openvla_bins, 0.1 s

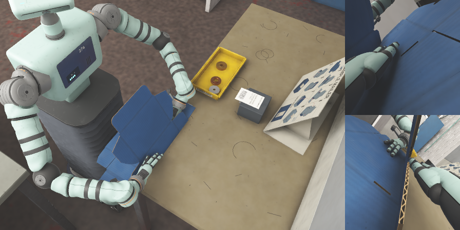R -97 236 1245, 15 26 95, 56 -82 14, 22, tips 42 90 61, 22 120 81, 4 129 85. L -30 60 1415, -21 72 66, 43 -54 72, 28, tips 46 -87 62, 23 -122 78, 5 -133 80. Base. Camera 2063, 0 -56 -83

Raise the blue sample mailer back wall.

127 128 129 126 131 126 83 129 128 128 128 128 128 128 128 128 128 128 128 128 128 128 40 128 128 128 128 128 129 128 128 128 128 128 128
